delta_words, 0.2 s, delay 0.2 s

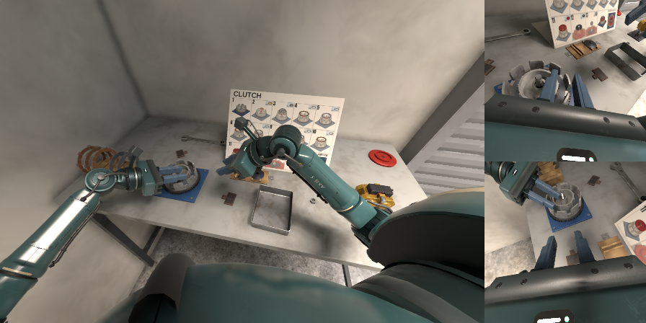R -53 368 360, -71 65 28, 36 -1 93, 33. L -210 435 394, 73 42 53, 58 3 -82, 27. Base. Head -19 44. Camera 534, 0 69 72, 100 0 0

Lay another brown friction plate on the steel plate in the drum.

R right 0 L left 14 up 62 away 4 tipaway 7 ccw 3 tipleft 15 B500500500 E500500
